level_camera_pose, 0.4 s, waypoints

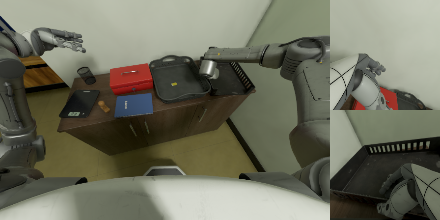R 302 510 669, -15 70 70, 98 17 4, 20, tips 16 32 134, 25 68 135, 6 69 136, -11 70 131. L -327 201 452, 80 40 45, 52 -9 -85, 104, tips 9 10 133, 25 -112 135, 6 -113 135, -11 -113 131. Camera 554, 0 82 57, 100 0 0
R576627417485570570598517504020t500500500i500500500m500500500r500500500 L418550363580540545552491415104t500500500i500500500m500500500r500500500

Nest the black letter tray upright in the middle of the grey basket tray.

R577629418485570570598517504019t500501500m500499500
